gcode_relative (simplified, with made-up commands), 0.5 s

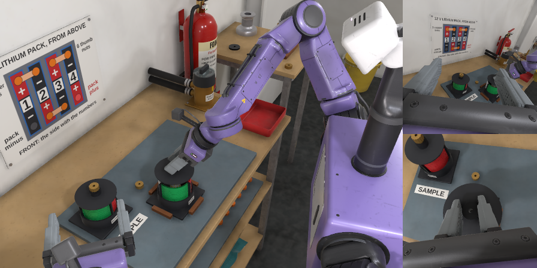R 499 -63 149, 63 6 -78, 9 -100 0, 29. L 507 304 365, 52 -85 -7, -85 -52 0, 94. Base. Camera 234 631 849, 20 -75 -63, -97 -26 0

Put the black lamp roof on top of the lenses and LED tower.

T1 G91 G1 X0.2 Y0.2 Z-20.5 A0.0 B0.0 C0.0 S19.0
